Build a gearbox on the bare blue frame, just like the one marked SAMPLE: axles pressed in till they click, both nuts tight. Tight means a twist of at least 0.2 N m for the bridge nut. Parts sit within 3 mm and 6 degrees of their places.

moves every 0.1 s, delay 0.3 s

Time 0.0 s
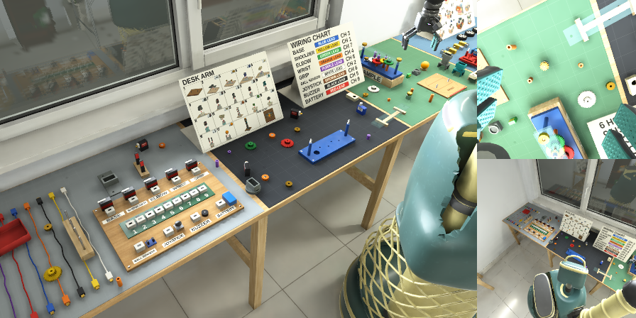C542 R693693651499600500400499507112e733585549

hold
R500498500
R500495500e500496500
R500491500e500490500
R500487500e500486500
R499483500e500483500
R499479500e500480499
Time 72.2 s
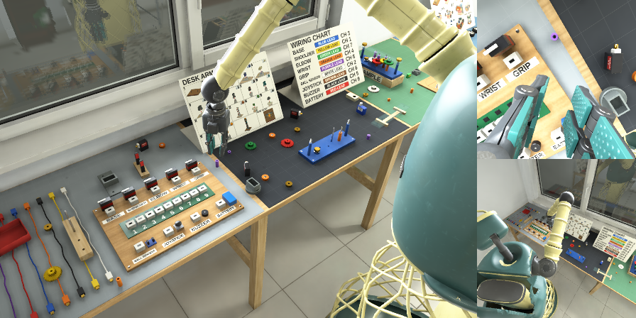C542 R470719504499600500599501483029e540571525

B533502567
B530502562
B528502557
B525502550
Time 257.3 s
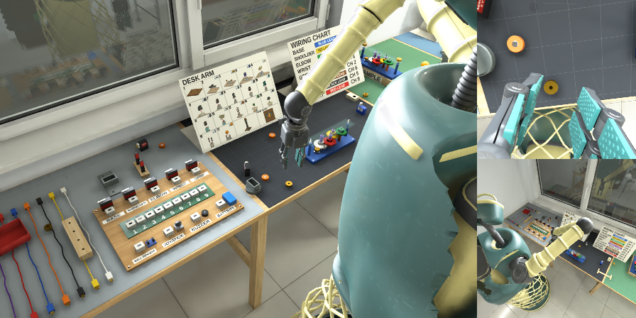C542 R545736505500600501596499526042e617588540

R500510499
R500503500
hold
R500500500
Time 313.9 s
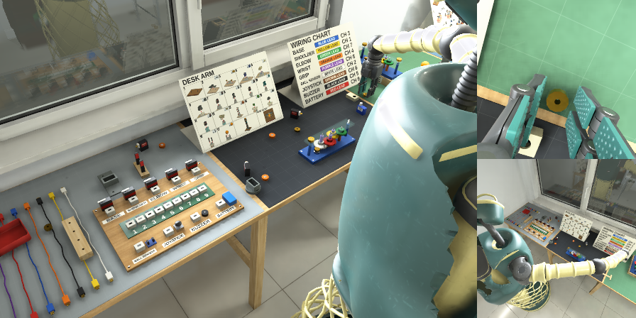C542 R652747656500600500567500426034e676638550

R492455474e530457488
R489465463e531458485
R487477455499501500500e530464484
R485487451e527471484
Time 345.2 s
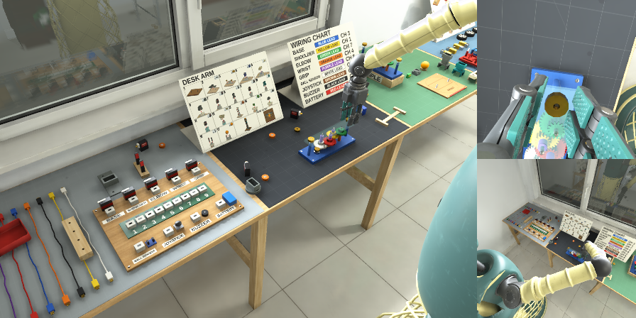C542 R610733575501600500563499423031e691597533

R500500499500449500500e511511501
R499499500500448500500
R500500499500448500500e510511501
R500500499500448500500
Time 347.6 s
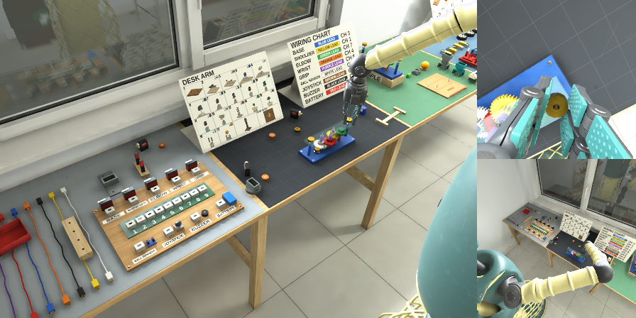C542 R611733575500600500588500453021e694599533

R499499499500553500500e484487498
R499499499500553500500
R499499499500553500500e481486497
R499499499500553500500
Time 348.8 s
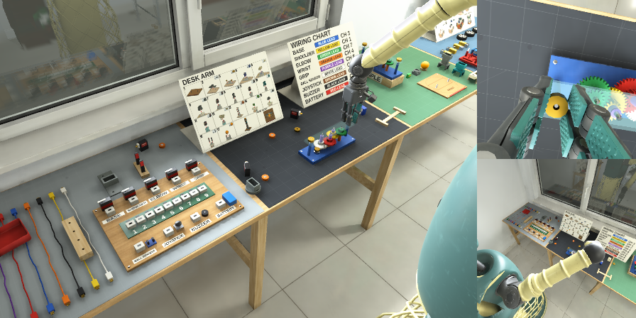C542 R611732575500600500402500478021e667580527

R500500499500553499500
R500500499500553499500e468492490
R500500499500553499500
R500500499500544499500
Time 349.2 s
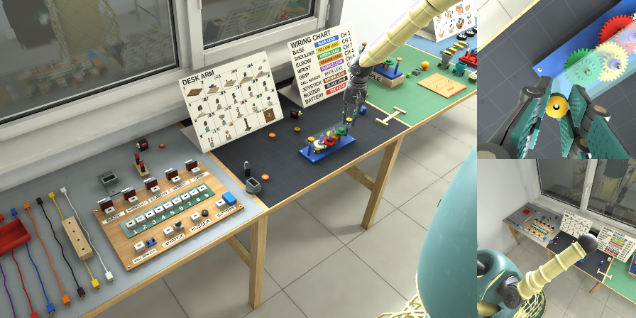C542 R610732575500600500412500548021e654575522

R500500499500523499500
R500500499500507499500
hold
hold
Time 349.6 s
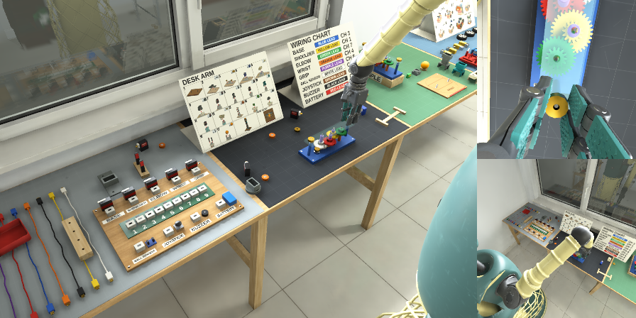C542 R610732575500600500465500594021e644573519

R501500499500522500500
R501500499500541500514e479498492
R500500499500530499510
hold
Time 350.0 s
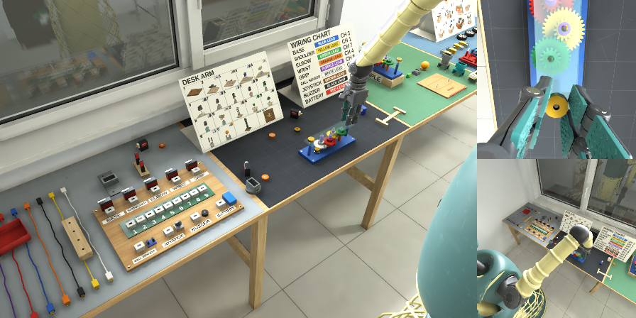C542 R610732575500600500479500598021e641573518

hold
R500499500500499500500
R500500500500492500500
R500500499500482500500
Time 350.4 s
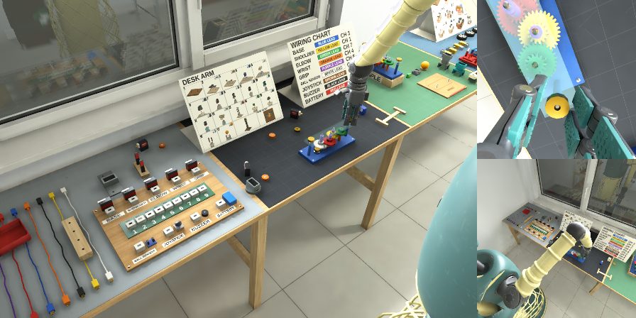C542 R611732575500600500505500600031e637573516

R500500499500467500500
R500500500500454500500e528503510
R500500500500449500500
R500499500500449500500
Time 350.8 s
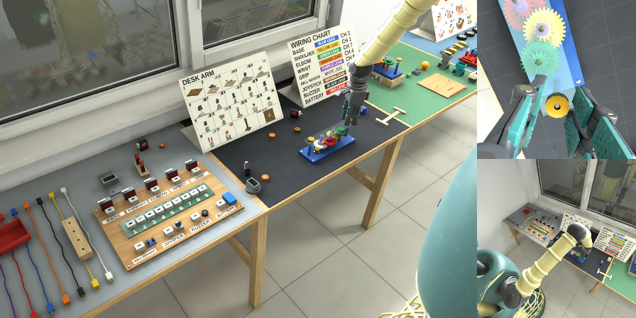C542 R610733575501600500477500597031e641573518

R499499500500449500500e532508511
R499499499499449500500
R500500500499449501500
R500500500500449501500
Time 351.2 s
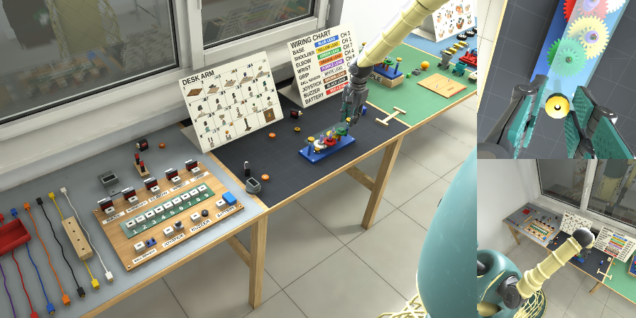C542 R611733575501600500420500560031e654576523

R499500500500449500500e530513509
R499499499500448500500
R500499500500448500500
R500499500500449500500e527515506
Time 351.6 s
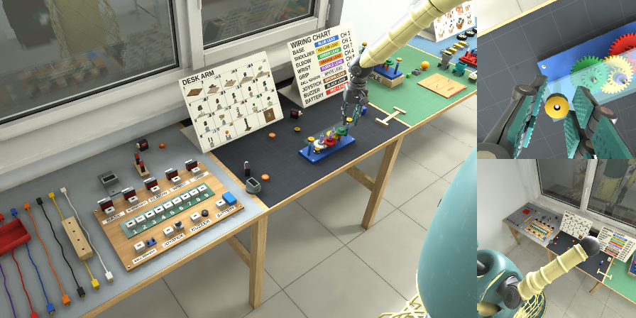C542 R610733575501600500403501476031e668581527

R499500499500449500500
R499500499500449500500
R499499500500449500500e522516505
R500499499499448500500
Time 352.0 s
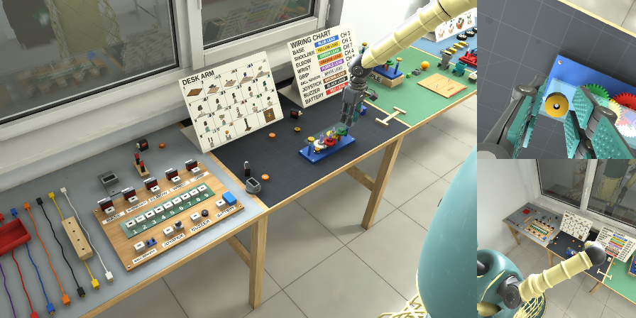C542 R611733575501600500449501414031e679587530

R500500499499448500500
R499500500500449501500e517513502
R500500500500449500500
R500499499500448500500e515514502
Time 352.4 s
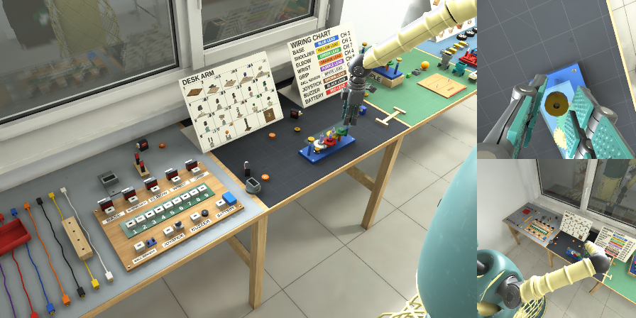C542 R610732575501600500525500403031e687594532

R499499500500449500500
R500500499500449500500e512513502
R500500499500448500500
R500500500500448500500
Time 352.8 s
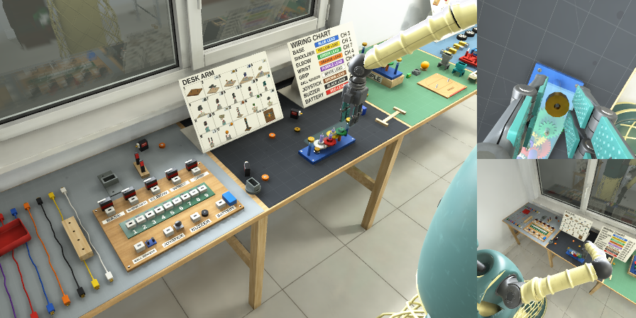C542 R610732575501600500581499442031e693600533

R499500499500449500500e509511501
R499499499500449500500
R500499500499448500500
R500500500499452500500e509509500
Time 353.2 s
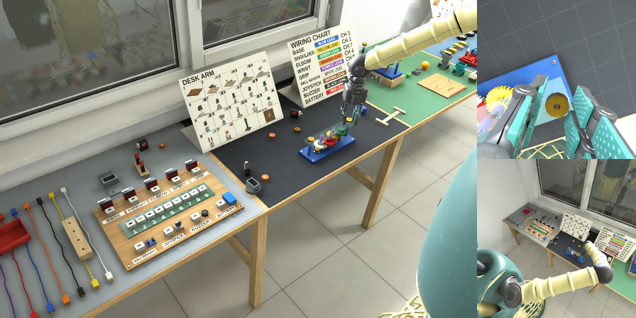C542 R611733575501600500597499526031e698604533

R499500499500470500500
hold
hold
R500500500500500500486
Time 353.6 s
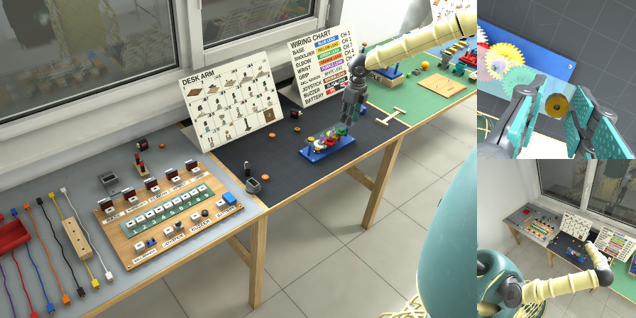C542 R611733575501600500563500578031e700608534

hold
hold
R499499500
R499499500500504500500
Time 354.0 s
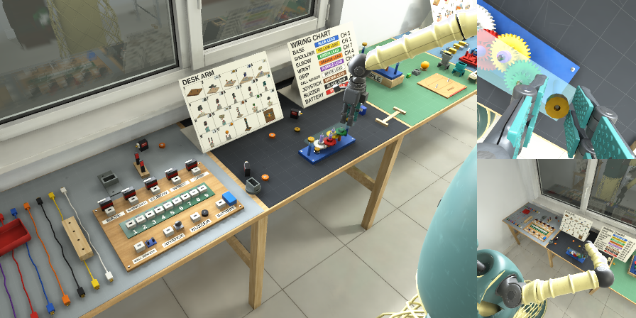C542 R611733575501600500560500580022e700608534

R499499500500522500494
R499499499501541500500e496492499
R499499499501549500500
R499499499500550500500e494491499
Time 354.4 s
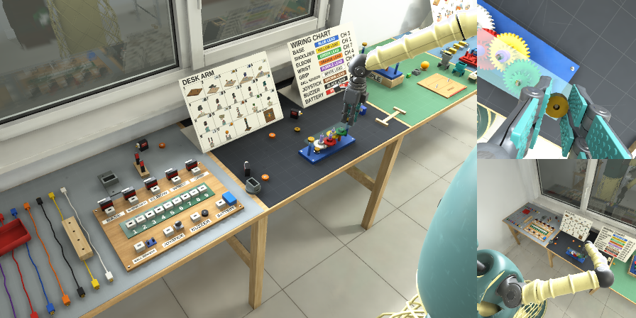C542 R611733575501600499571500571021e700607534

R499499499500551500500
R499499499500550500500e493491499
R499499499500550500500
R499499499501551500500e490490499
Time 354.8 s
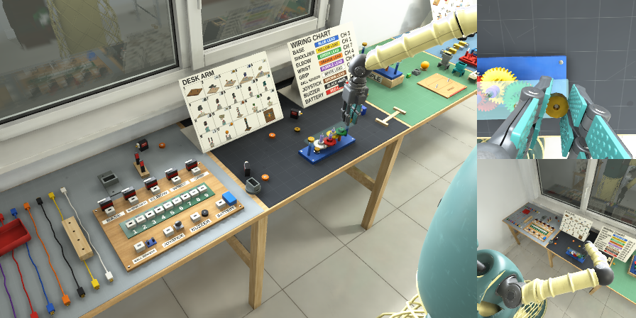C542 R611733575501600500600499502021e697603533

R499499499501551500500
R499499499500552500500
R499499499500553500500e487487498
R499499499500553500500
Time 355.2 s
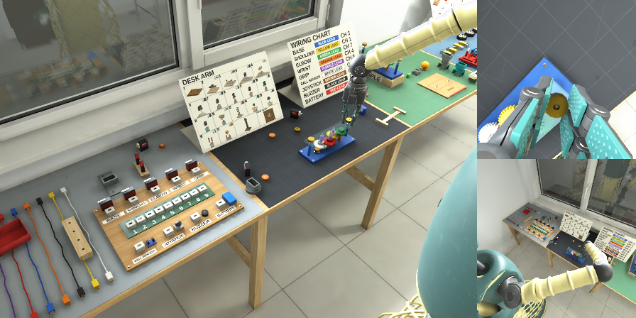C542 R611733575500600500573500432021e693598533

R499499499500539500500
R499499499500517500500
R499499499500504500500
hold
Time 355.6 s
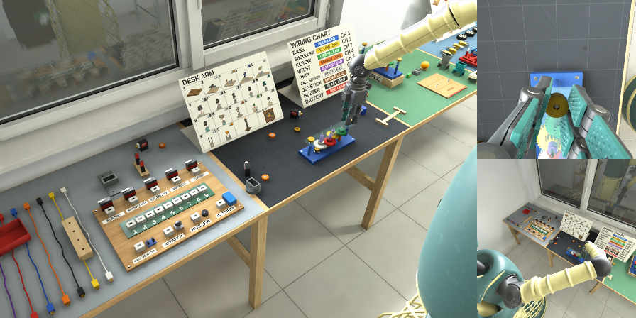C542 R611733575500600500514500401021e687593532

hold
R499499499500514500500e497498499
R499499499500535500500
R499499499500548500500e483488497
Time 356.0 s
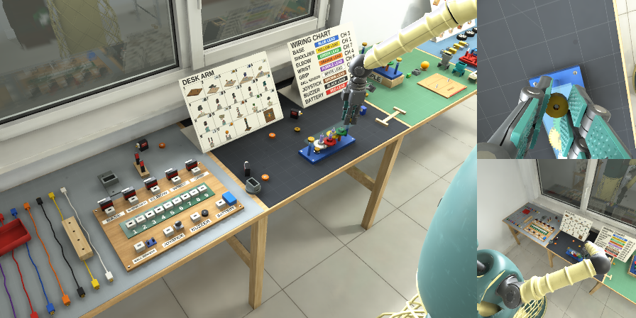C542 R611733575500600500505500400021e686592532

R499499499500553500500
R499499499500553499500
R499499499500553499500e475485494
R499499499500553500500
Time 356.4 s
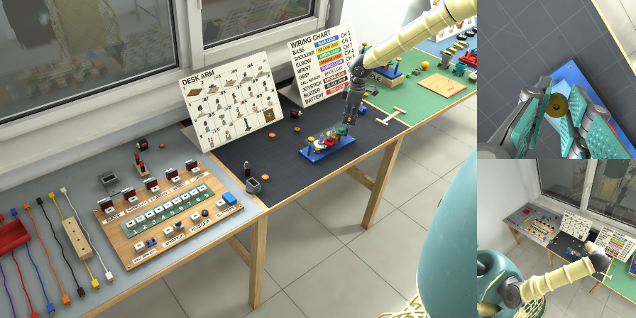C542 R611733575500600500452500412021e680587530

R500499499500553500500
R500499499500553499500e469486492
R500499499500553499500
R500499499500553499500
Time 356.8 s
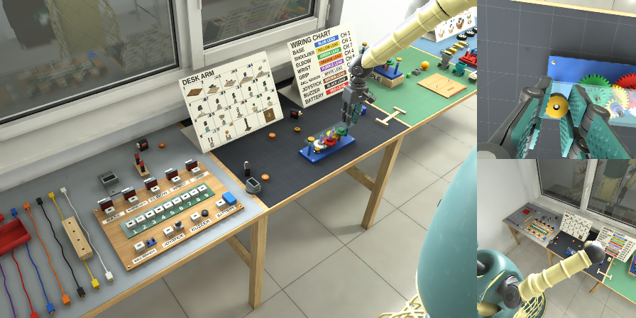C542 R611733575500600500403500475021e668581527

R500499499500553499500e467490490
R500499499500553499500
R500499499500553499500
R500500499500553499500e467495489
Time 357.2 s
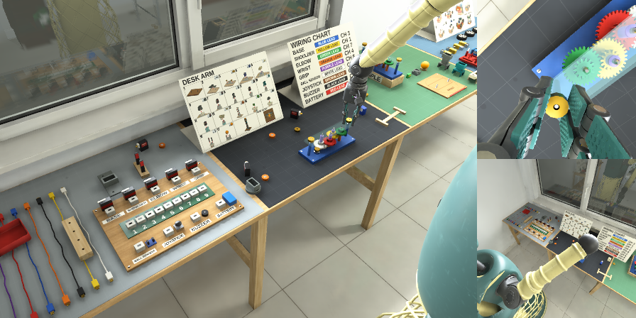C542 R610733575500600500421500561021e655576523

R500500499500552499514
R500500499500538499511
R500499499500517499500
hold
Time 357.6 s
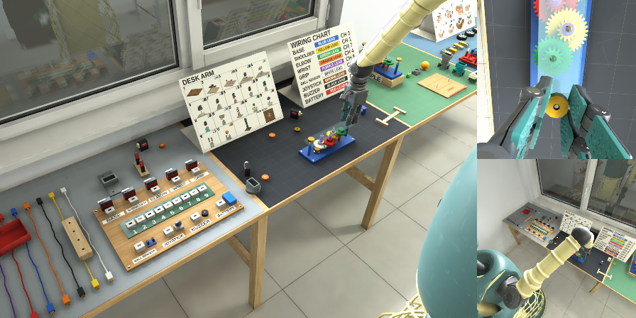C542 R610733575499600500490500600022e642573518

hold
R501500500500494499500
R500501500500487499500
R499501499500474500500e518503507
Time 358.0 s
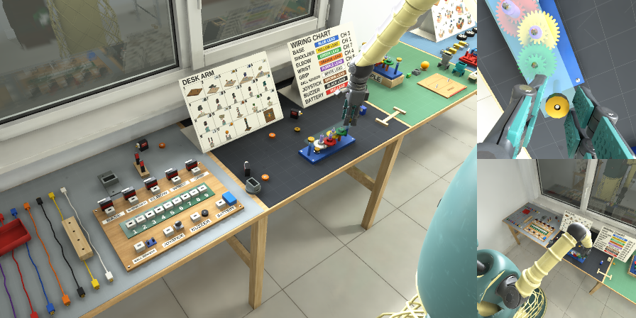C542 R610732575500600500506500600032e638573517

R500500499500459500500
R501500500499450500500
R500500500499448500500
R499499500500449501500e533507511
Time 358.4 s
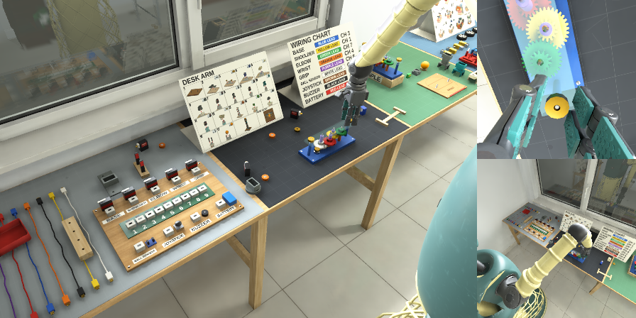C542 R610733575501600500466500594032e645574519

R499499500500449501500
R500500500500448500500e532512511
R500500499500448500500
R499499500500449500500
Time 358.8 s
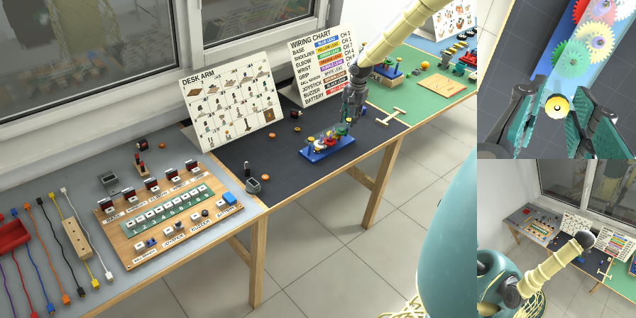C542 R610733575500600500414500551032e658577524

R499499500500449500500e529515508
R499499500500449500500
R500500500500449500500
R500500499500449500500e526516506
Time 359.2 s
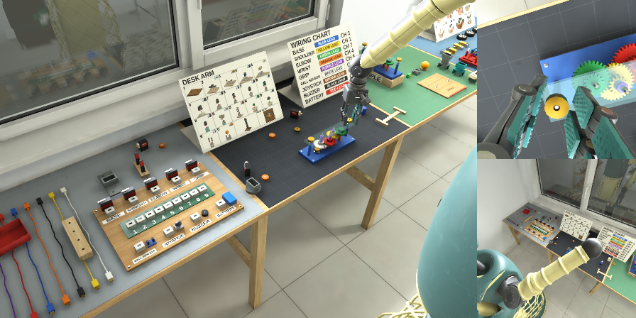C542 R610733575501600500406501465032e671583528

R500500499499448500500
R500499500499449500500
R499500500500449500500e519515504
R499500499500449501500
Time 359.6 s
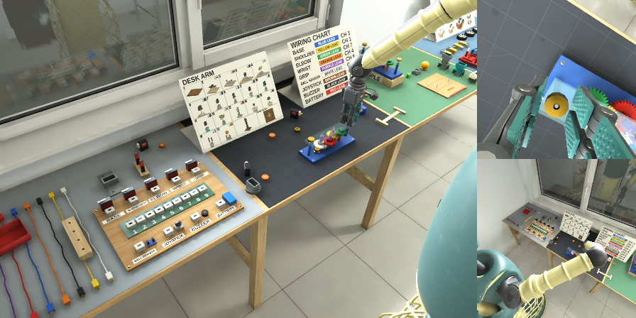C542 R611733575501600500459500409032e682590531

R500499499500448501500
R500499499500448500500e515513502
R499499500500449500500
R500500500500449500500e512513502
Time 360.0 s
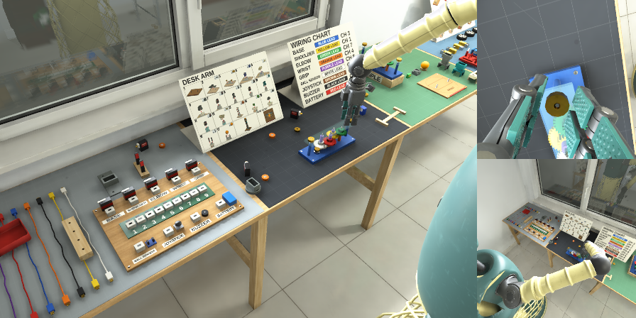C542 R611733575500600500527500404032e690596532

R500500499500448500500
R500500499500449500500e510511501
R499499500500449500500
R499500499500448500500e509511501
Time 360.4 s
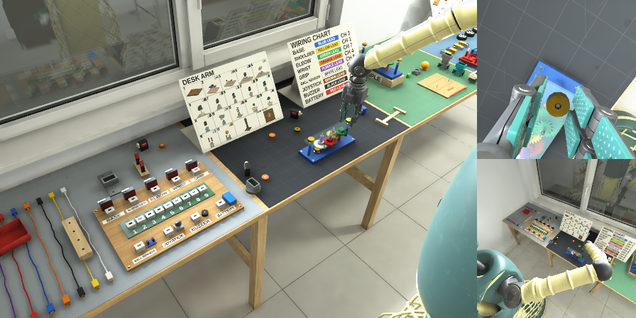C542 R611733575501600500587499451032e695601533

R499499500500448500500
R500500499500449500500
R500500499500449500500e508511501
R500500499500462500500
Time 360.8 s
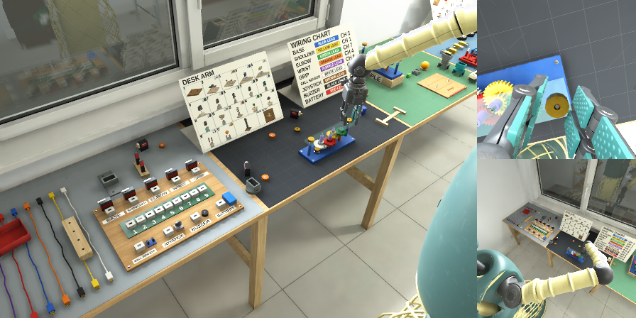C542 R611733575501600500593499537032e698605534

R500499500500483500500
hold
hold
R499500499500501500485
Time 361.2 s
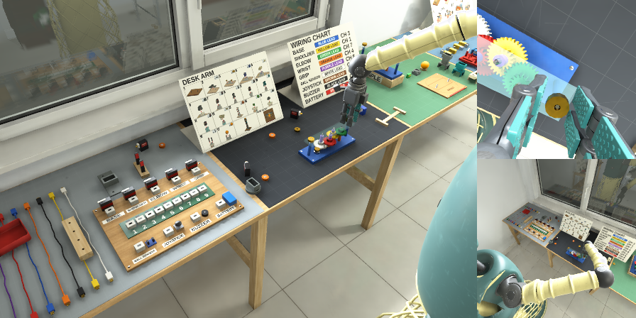C542 R611733575501600500560499580032e701608534

hold
hold
hold
R500499499500504500500
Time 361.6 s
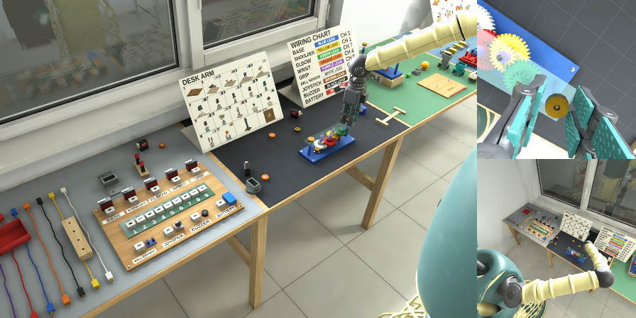C542 R611733575501600500560499580022e701608534

R500499499500523500493
R500499499500542500504e495495500
R499499499500549500500
R499499499500551500500
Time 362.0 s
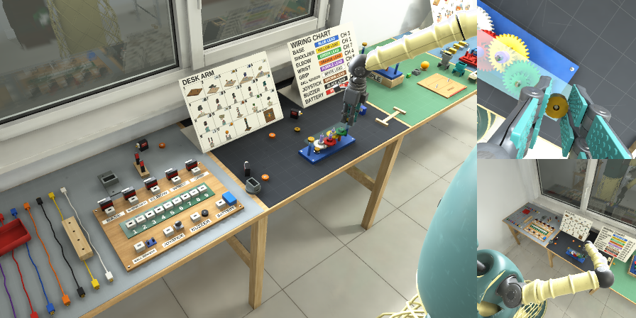C542 R611733575501600500572499570021e700607534

R499499499500551500500e493491499
R499499499500550500500
R499499499500550500500e492491499
R499499499500551500500
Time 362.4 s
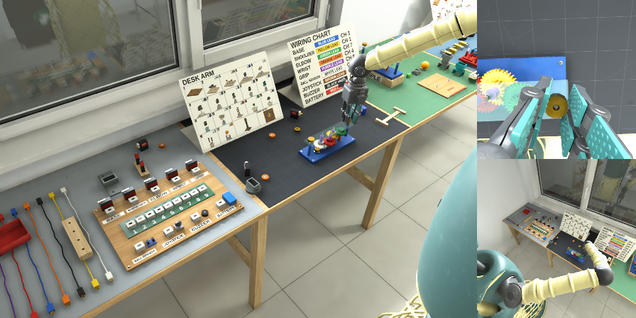C542 R611733575501600500599499510021e697604533

R499499499500552500500e490489499
R499499499501552500500
R499499499501553500500e487487498
R498499499500553500500
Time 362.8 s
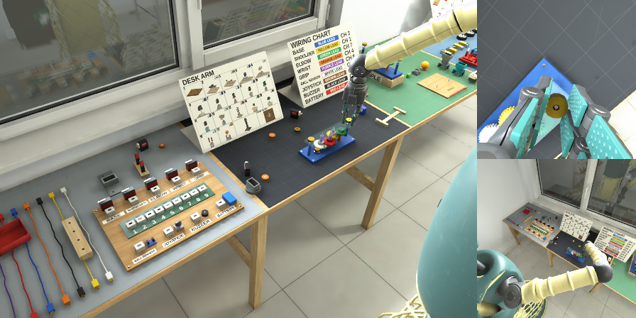C542 R611733575500600500572499430021e693599533

R498499499500553500500e485486497
R498499499500553500500
R499499499500553500500e480484496
R499499499500553500500e479485496
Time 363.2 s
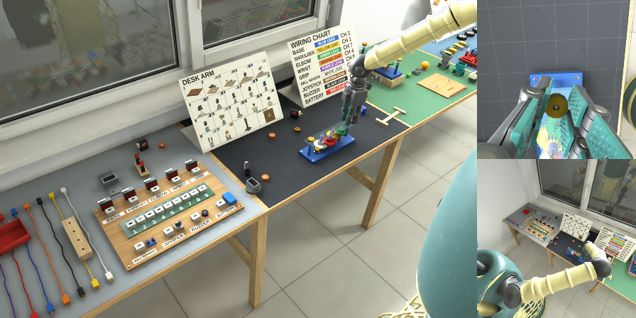C542 R611733575500600500499500400021e687593532

R499499500500553500500
R499499500500552499514e475486495
R499499500500537499510
hold
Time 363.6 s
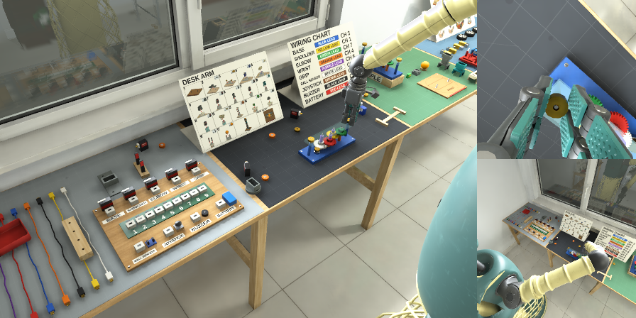C542 R611733575500600500427500432021e678587530

R500499499500503500500
R500500499500500500500
R500500500500494500500
R500500500500485500500
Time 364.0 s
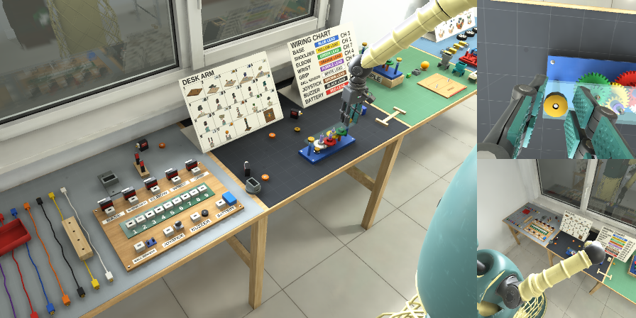C542 R610733575500600500409500459031e674584529

R500500499500474500500
R500500499500462500500e517511504
R499500500500456500500
R500500500500455500500e520514504
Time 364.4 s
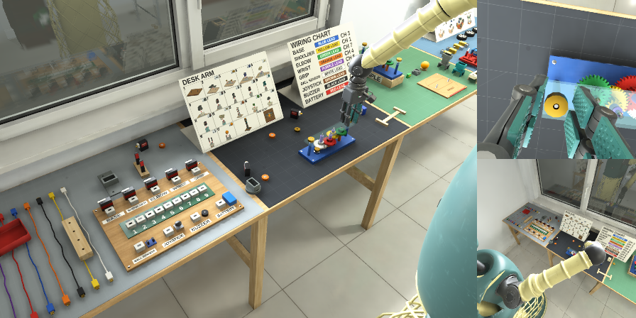C542 R611733575500600500420500440031e676586529

R499499500500455500500
R500499500500456500500e517513503
R500499500500469500500
R499500499500488501500
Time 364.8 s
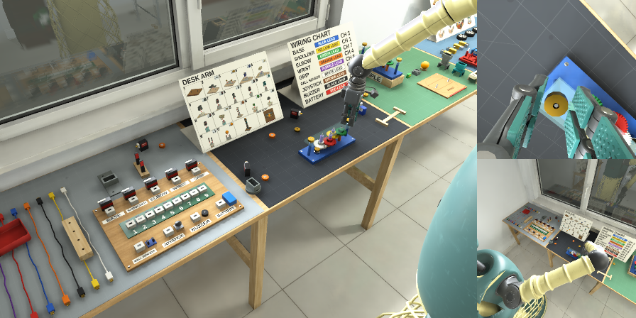C542 R611733575501600500468500405031e684592531

R499500499
R500500499500500500468
hold
hold
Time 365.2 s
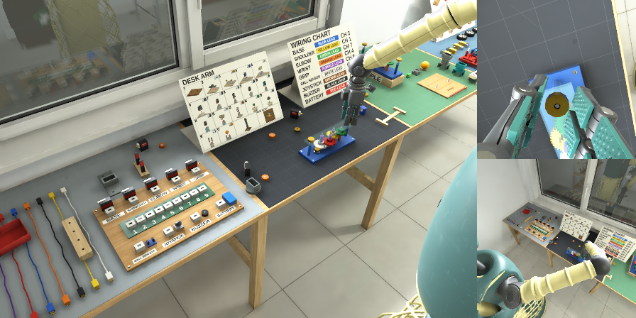C542 R610733575500600500503500400031e688594532

hold
hold
hold
R500499499500512500500
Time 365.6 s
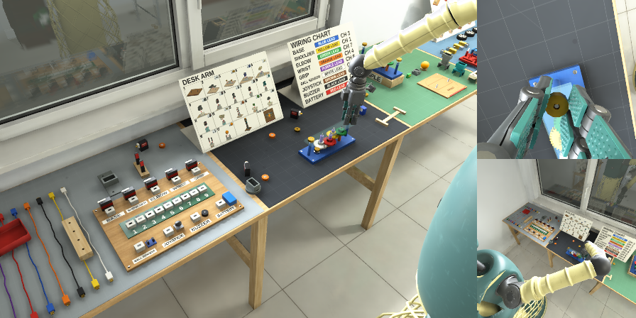C542 R611733575500600500504500400021e688594532

R500500499500523500500
R500500499500527500500e491493499
R500500499500528500500
R500500499500528499500e490493498
R500500499500527499500
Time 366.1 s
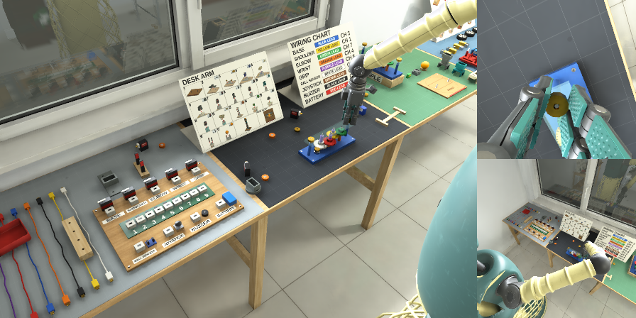C542 R611733575500600500481500402021e685592531

R500500499500527500500
R500500499500528500500
R500500499500528499500e488492497
R500500499500526499500
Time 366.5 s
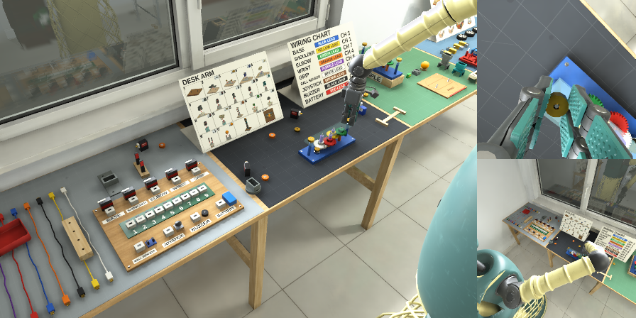C542 R611733575500600500439500421021e681588530

R500500499500520500500
R500500500500491500500
hold
R500499500
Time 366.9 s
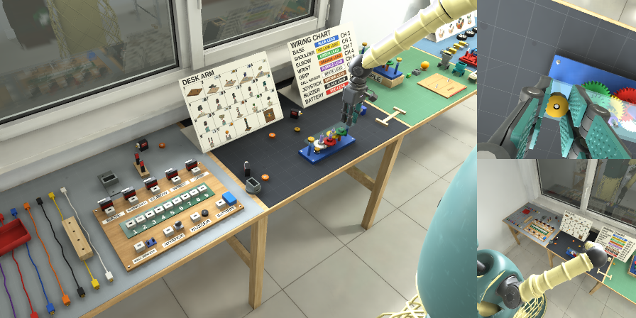C542 R611733575500600500416500445021e676586529

hold
hold
R499499500500505500500
R500499500500512500500
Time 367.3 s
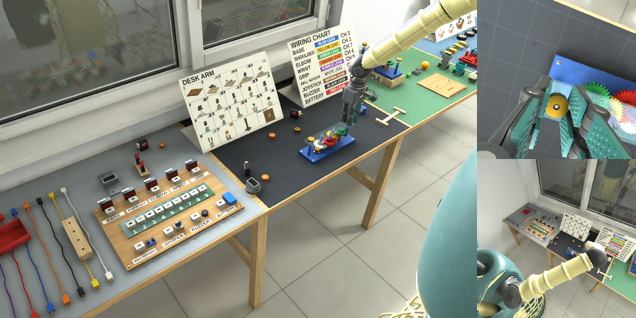C542 R611733575500600500422500437021e677586530

R500499500500517500500e494497499
R500499500500517500500
R500499500500511500500
hold
